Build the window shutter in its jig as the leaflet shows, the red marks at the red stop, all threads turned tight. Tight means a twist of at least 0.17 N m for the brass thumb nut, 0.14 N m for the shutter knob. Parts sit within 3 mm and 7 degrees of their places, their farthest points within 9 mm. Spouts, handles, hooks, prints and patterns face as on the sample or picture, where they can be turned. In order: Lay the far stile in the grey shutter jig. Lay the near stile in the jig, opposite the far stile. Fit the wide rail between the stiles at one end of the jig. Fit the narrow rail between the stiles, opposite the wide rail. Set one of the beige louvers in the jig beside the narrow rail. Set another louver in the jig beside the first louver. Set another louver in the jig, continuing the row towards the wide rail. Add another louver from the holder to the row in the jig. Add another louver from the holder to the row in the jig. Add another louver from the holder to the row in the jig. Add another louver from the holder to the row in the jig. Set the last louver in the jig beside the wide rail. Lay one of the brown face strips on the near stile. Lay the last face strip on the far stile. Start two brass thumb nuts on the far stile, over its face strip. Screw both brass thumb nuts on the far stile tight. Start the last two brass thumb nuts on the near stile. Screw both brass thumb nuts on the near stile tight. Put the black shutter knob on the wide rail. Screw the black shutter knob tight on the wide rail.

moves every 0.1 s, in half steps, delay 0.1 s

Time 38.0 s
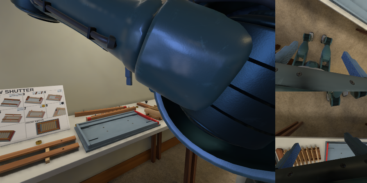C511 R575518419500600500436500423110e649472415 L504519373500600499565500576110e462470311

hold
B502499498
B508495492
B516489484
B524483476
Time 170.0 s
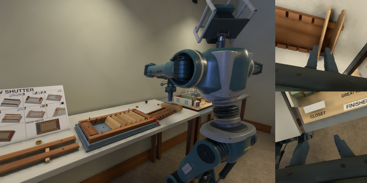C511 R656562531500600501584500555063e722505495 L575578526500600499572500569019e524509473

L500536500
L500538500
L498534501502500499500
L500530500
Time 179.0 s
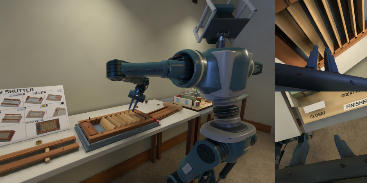C511 R656562531500600501584500555063e722505495 L493576465463593505409463517016e477506399

L593502572496564489500e507496579
L593502572495564489500e512498582
L592500570493564492500e518498586
L595500571493564492500e522496587
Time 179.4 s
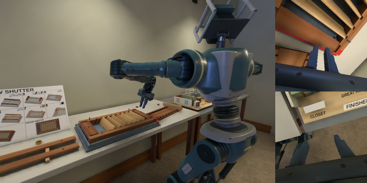C511 R656562531500600501584500555063e722506495 L512577481476596517424471558016e478506416

L594502569491564492500
L594500569491566492500
L591502566490564495500
L591500566490564495500
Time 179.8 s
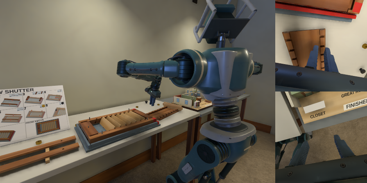C511 R656562531500600501584500555063e722505495 L532577496490598518458479588016e484505435

L593502566489566497500
L591500566489566499500
L591500566490566501500
L589500567490564501500
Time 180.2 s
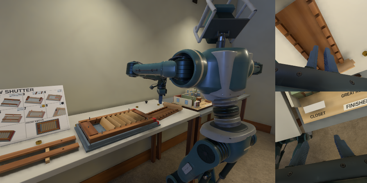C511 R656562531500600501584500555063e722505495 L554577512501599511509489599016e501507458

L589500565490564503500
L584500562491564505500
L576500556493556504500
L563500548495546504500
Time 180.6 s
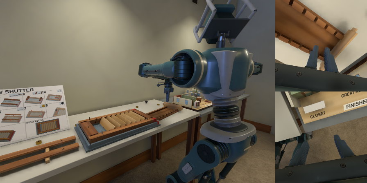C511 R656562531500600501584500555063e722505495 L571577524502600503548496587016e517508469

L547500538497536503500
L530502524499524502500
L517502514501514502500
hold
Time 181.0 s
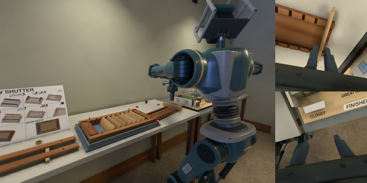C511 R656562531500600501584500555063e722505495 L582577532501600499570500571016e532510476

hold
hold
hold
hold
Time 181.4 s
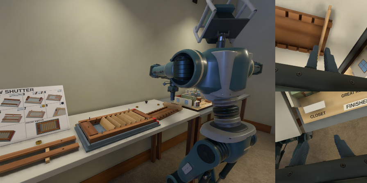C511 R656562531500600501584500555063e722505495 L582578533500600500572500569016e534510476

L499500502
hold
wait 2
L500512500500500500504
L500522500
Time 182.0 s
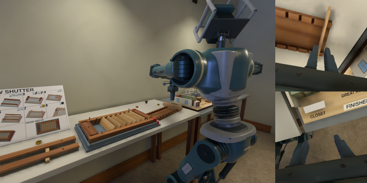C511 R656562531500600501584500555063e722505495 L582578533500600500572500569016e534510476

L500534500
L500538500
L501538498
L502532499
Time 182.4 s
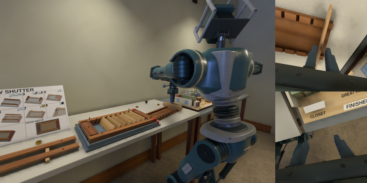C511 R656562531500600501584500555063e722505495 L582584533500600500572500569020e535513476

L500526500
L500520500
hold
hold
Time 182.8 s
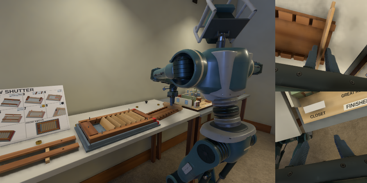C511 R656562531500600501584500555063e722505495 L582590533500600500572500569020e536517476

L500500500
hold
L500500500499500498480
hold
L500500500500500500500
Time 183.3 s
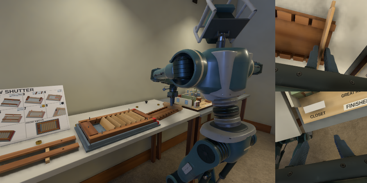C511 R656562531500600501584500555063e722505495 L582590533501600500572500569011e536517476

hold
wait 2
L500498500
L500486500
L500470500
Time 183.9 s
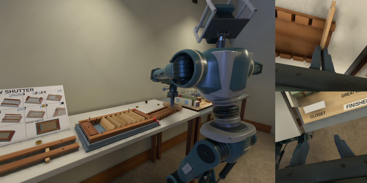C511 R656562531500600501584500555063e722505495 L582590533501600500572500569005e536517476

L495446497500496500500
L487428491500490500500
L467424474503478497500
L445432456505462494500
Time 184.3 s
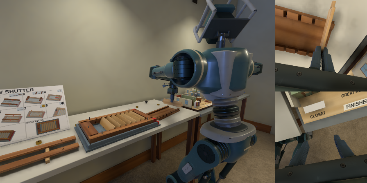C511 R656562531500600501584500555063e722505495 L581580532500600500570500572005e532511476

L424456444506448494500
L416482436506440494500e396476442
L411496433508438493500
L410500431509438495500
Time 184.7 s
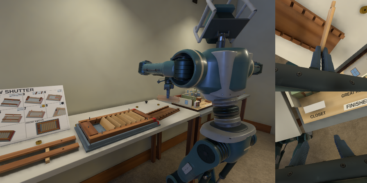C511 R656562531500600501584500555063e722506495 L567570521503600506541493591005e511504466

L410502431510436497500
L408502432510436499500
L409500434510438499500
L409500434508438500500
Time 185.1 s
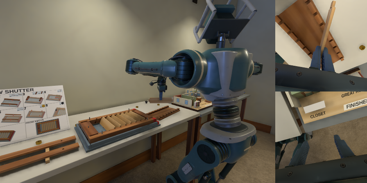C511 R656562531500600501584500555063e722506495 L548570506501599515496485599005e492502448

L408500432509436501500
L406500432509436503500e458494404
L408500432508438506500
L408500432508438506500
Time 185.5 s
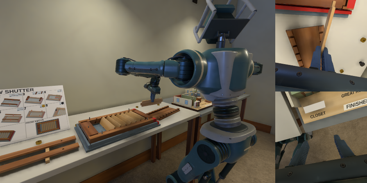C511 R656561531500600501584500555063e722505495 L528570492492597521453478585005e481502427

L405500429509436508500
L405500429507436508500
L407500428505438509500
L407500428505438509500
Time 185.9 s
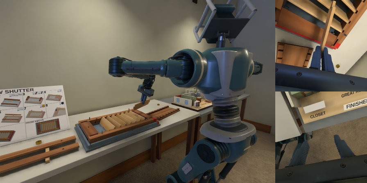C511 R656562531500600501584500555063e722505495 L506570475475595519419469550005e477504402

L406500426505438511500
L406498426504438511500
L406498424502438512500
L406498424500438513500
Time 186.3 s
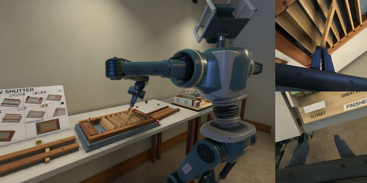C511 R656562531500600501584500555063e722505495 L489570461464593509408463513005e478505389

L408500424499438511500
L410500423499438511500
L415504426497442511500
L418512431497446509500
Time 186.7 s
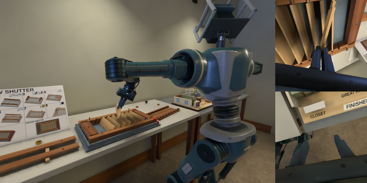C511 R656562531500600501584500555063e722505495 L469569445456589490415455472005e481506377

L434526449498462507500
L455538468497482505500
L471536482499494502500
L484526490
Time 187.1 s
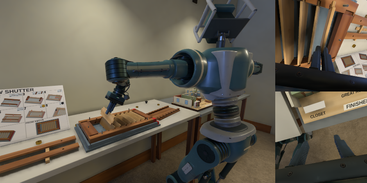C511 R656562531500600501584500555063e722505495 L455576433456586475429450451005e482506374

L493514496
hold
hold
hold
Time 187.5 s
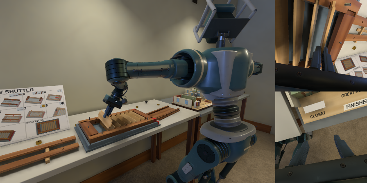C511 R656562531500600501584500555063e722505495 L453578432456587476429450450005e482507374

hold
hold
L502498501
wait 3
L496510495
L491520492
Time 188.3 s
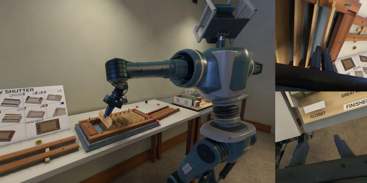C511 R656562531500600501584500555063e722505495 L453578433456587476429450450005e482507374

L486528490
L486528490
L486528490
L487526491502502501500
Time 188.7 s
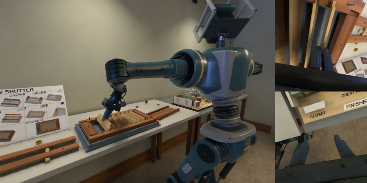C511 R656562531500600501584500555063e722505495 L451583430456587476429450450005e482507374

L494518494
L500508494500500500500
L501502498495498497500
L499506496492496494500
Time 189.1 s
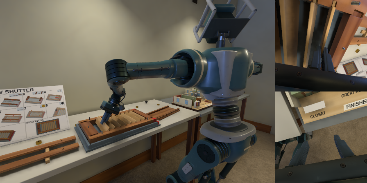C511 R656562531500600501584500555063e722505495 L449587429455587477429450450005e482507374

L497508497492494494500
L497508497494496495500
L497508497497498497500
L496508499497498497500
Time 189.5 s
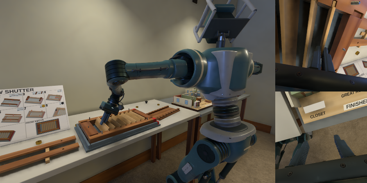C511 R656562531500600501584500555063e722505495 L449588429459587472429450450005e481508377

hold
hold
hold
L499502498500500500511
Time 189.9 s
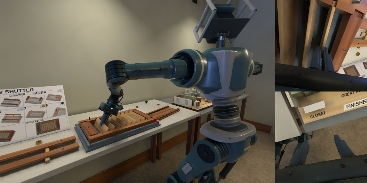C511 R656562531500600501584500555063e722505495 L448589429460587471429450450005e481508378

hold
hold
hold
L503492503
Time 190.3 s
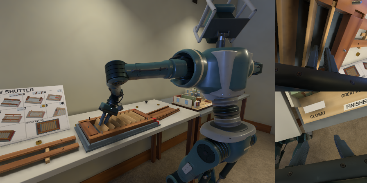C511 R656562531500600501584500555063e722505495 L448589429460587471429450450016e481508378

L509480508
L517466514500502500500
L522454518499506498500
L522454523501514496500
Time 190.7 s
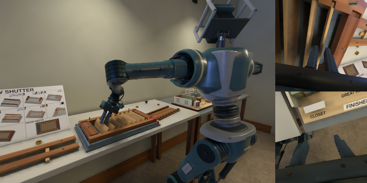C511 R656562531500600501584500555063e722505495 L450586430460587471428450451016e481508377

L518466526504528493500
L515480529505544490500
L516488533507556488500
L517490535505562484500
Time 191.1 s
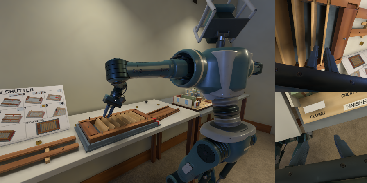C511 R656562531500600501584500555063e722505495 L454578435460589481418455465016e482506374

L516492533503564482500
L516492533501566483500
L518492532499566484500
L518490532497564484500
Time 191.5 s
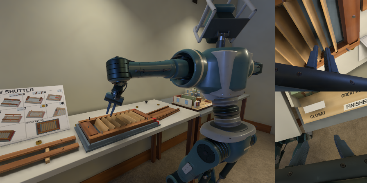C511 R656562531500600501584500555063e722505495 L458576444468595503406468511016e484506369

L518490532495564485500
L519490530493564485500
L519490528492564486500
L518490526490566486500
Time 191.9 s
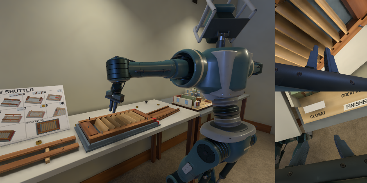C511 R656562531500600501584500555063e722505495 L461574449481598510416478549016e483505370

L518490526488566489500
L518490524488564489500
Re502500499 L515490523487562491500e487494540
L515490521488556493500
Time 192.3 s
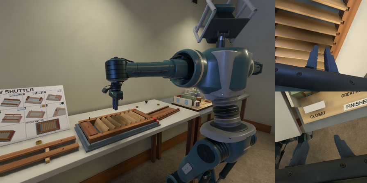C511 R656562531500600501584500555063e722505495 L466572455496600508451492587016e480505379

L512492517488548495500
L510496512491538497500
L505496509494524500500
L504498505498514501500
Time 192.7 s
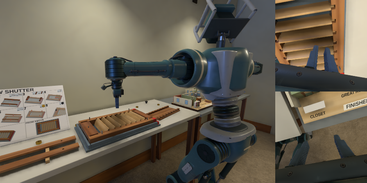C511 R656562531500600501584500555063e722505495 L468570459501600500481500598016e479505385

hold
L500500500
hold
hold
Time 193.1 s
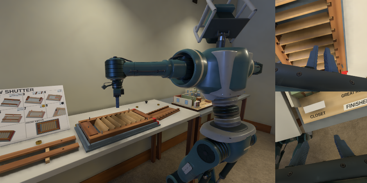C511 R656562531500600501584500555063e722505495 L468570459501600500485500599016e479505385

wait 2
B501502502
B502505504
B503509507
B503513509
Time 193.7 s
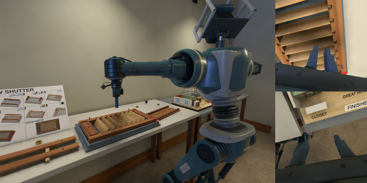C511 R654562532500600501583500555063e721505495 L466570458500600500484500599016e478505384

B504517512
B505520514
B507523517
B507527519
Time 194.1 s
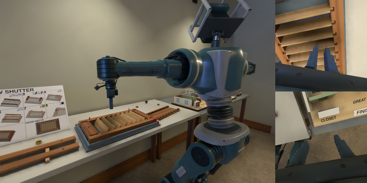C511 R640562531500600501581500559063e708505498 L456570449500600500480500598016e470505376

B508529521
B508532523
B509534525
B509536526
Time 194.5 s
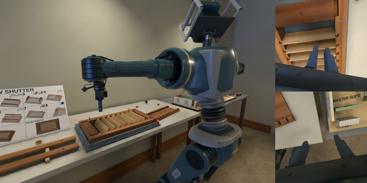C511 R619562530500600501577500564063e689505501 L441570436500600500473500596016e460505364

B510537527
B510538528
B510540529
B510539529
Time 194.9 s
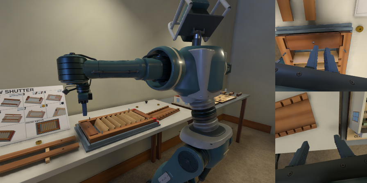C511 R596562527500600501572500570063e671505503 L425570420500600500467500594016e451505352

B510540529
B510540529
B510540529
B510538528
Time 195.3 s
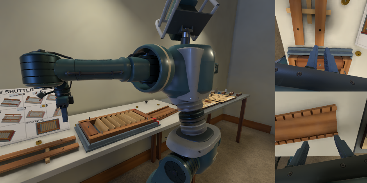C511 R570562521500600501565500576063e647505504 L409570400501600500459500591016e441505334

B510537527
B509535526
B508533524
B508530522
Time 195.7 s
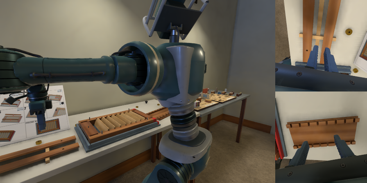C511 R546562514500600501559500581063e624505503 L395570381501600500452500587016e432505317

B508528520
B507525518
B506522516
B505519514
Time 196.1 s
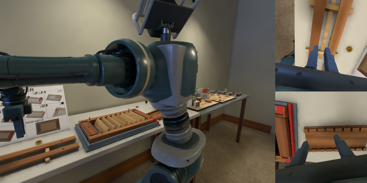C511 R527562506500600501554500584063e603505500 L385570364501600500446500584016e425505301

B504515511
B503512509
B502508506
hold
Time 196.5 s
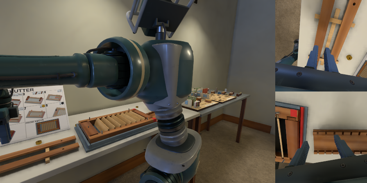C511 R520562503500600501552500586063e596505499 L381570357501600500444500583016e423505295

hold
hold
hold
hold
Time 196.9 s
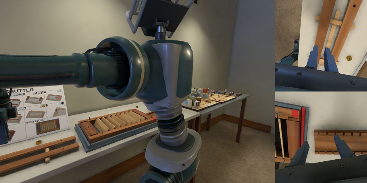C511 R520562503499600501552500586063e595505499 L381570357500600500444500583016e423505294

L500500500500500500534
hold
hold
hold
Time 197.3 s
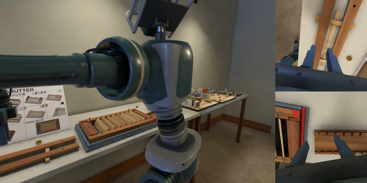C511 R520562503499600501552500586063e595505499 L381570357500600500444500583036e423505294

hold
hold
L500504500
L501516502
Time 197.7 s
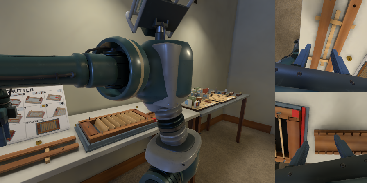C511 R520562503499600501552500586063e595505499 L381570357500600500444500583050e423505294

L503534503
L505556503
L507570502
L507572504
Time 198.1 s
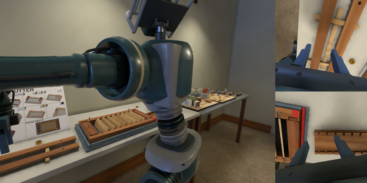C511 R520562503499600501552500586063e595505499 L382579357501600500444500583050e422506295

L506566505
L503556503
L500542500
L500532500
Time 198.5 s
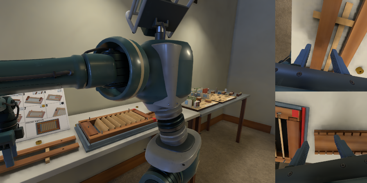C511 R520562503499600501552500586063e595505499 L383593358501600500444500583050e420510298

L500526500
hold
L500504500
hold
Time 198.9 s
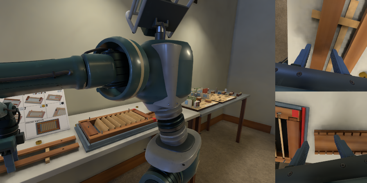C511 R520562503499600501552500586063e595505499 L383596358501600500444500583050e420511299

hold
L500500500500500500460
L500500500500500500460
L500500500500500500460
L500500500500500500462
hold
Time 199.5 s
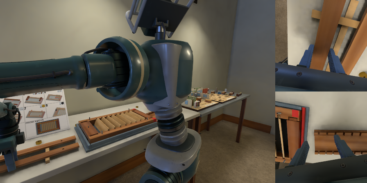C511 R520562503499600501552500586063e595505499 L383596358501600500444500583036e420511299

hold
L500496500
L500484500
L501466502
L508442506
